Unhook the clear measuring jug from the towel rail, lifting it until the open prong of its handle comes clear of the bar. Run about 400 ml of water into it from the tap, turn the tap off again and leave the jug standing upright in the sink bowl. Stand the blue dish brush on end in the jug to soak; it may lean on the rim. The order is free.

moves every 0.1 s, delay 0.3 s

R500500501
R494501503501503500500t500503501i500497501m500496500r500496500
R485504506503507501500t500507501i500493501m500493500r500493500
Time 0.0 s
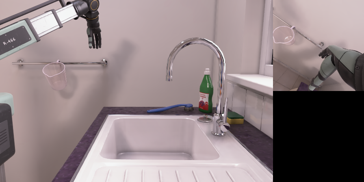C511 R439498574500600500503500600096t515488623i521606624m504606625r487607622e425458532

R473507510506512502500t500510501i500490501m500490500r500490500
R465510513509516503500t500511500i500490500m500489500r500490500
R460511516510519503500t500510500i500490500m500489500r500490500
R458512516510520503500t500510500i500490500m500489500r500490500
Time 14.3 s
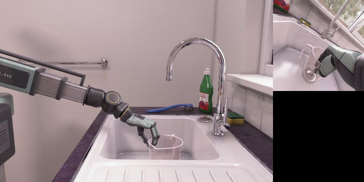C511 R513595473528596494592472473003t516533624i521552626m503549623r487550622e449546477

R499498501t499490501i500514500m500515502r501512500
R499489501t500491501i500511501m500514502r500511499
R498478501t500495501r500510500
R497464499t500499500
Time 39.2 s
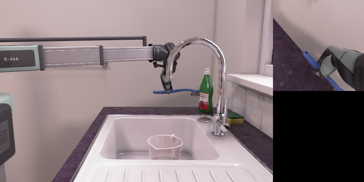C511 R538556557517599502484500599018t517530624i516564625m503562625r488557620e514506521

R455495455502512511500
R456495453502513511500t501538482r500499500
R458495452502513511500
R462496449502513511500
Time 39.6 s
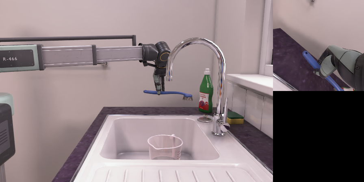C511 R523555543506600503497497600018t517530624i516564625m504562625r488557620e501506507

R467498445502514512500
R473499442502515513500
R478500440503515514500t500538482r500498499
R483501438503516514500
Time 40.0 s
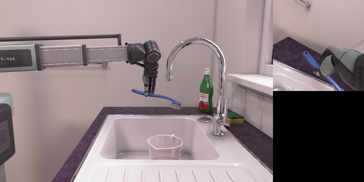C511 R508553526494600506513494599018t516530624i516564625m504562625r488558621e487506490

R488503437502516514500
R493507439502515515500
R498514444503513515500
R507525456505509515500t500537482i504473488
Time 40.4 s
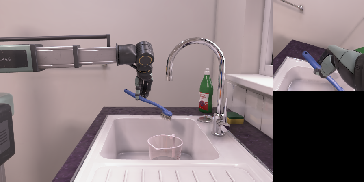C511 R499553504479597513532494594018t516530624i516564625m504562625r488558621e479507469

R515535468507505515500
R520538478508502515500
R521535485508500514500
R519528488507500512500
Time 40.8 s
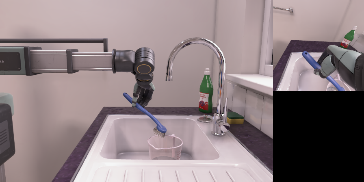C511 R498558484465591522548498587018t515530624i517564625m504562625r488558621e480513450

R517522491506500511500
R515517491506500510500
R513514492506500510500
R513512492506500510500
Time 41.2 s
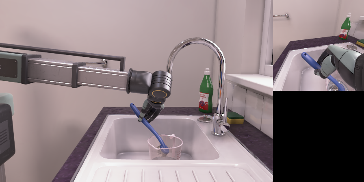C511 R505570478450581531550498586018t514530624i518563625m505562625r487559621e494529440

R512512493505500510500
R513513493505500510500
R513513493506500509500
R512512493506500509500
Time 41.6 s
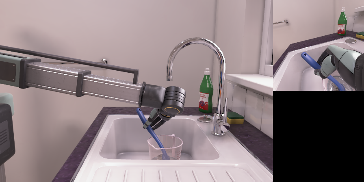C511 R509576475440571537550497586018t514530624i518563625m505562625r487560621e503539435

R510510494505500508500
R506506497
R503503499
hold
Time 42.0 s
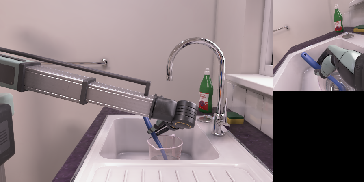C511 R514580472432561542551497586018t514530624i518563625m505562625r487560621e512548431

R500500501500500500500
hold
Rt501529489i502478492m500492497r500498499
R500500501t500510497i501493498m500497499r500499500
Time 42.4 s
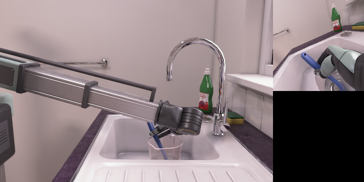C511 R515581471430556543551497586018t514530624i518563625m505562625r487560621e515551429

Rt499500500i499500500m500501500r500501500
Rt499500500i499501500
R501499500t499500500i499501500m500501500r500501500
R505495498m500501500r500501500
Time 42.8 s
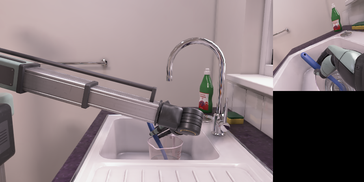C511 R515582471430556543551497586019t515529624i519563626m505563625r487560621e515551429

R509489494t500498499i499503499m500503499r500504500
R515481491t500494499i500507499m500507500r500509500
R517473489t501491499i501510499m500509500r500512500
R515463492t501490500i502511500m500511500r500512501
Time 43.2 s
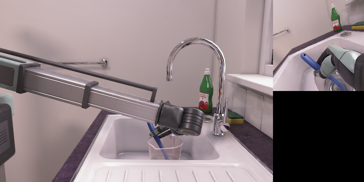C511 R516581471430556543551497586023t514527625i518565626m505564625r487561621e516551429

R510456494t501491501i501510501m500511500r500512501
R506458497t500491501i502510501m500511500r500511500
R504465498t500490500i502510500m500511500r500511500
R502478500t500489500i502511500m500511500r500511500
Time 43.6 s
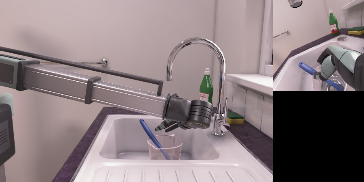C511 R522573467430556543551497586041t515519624i519575625m505574625r487573621e521544426

Rt500489500i501511500m500511500r500511500
Rt500489500i500511500m500511500r500511500
Rt500489500i500509500m500511500r500511500
Rt500489499i500510499m500511500r500511500
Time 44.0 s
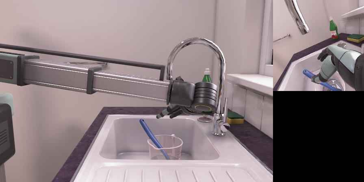C511 R524561466430556543551497586067t515507624i521589625m504588625r487588622e523533425

Rt500492499r500508500
hold
hold
hold
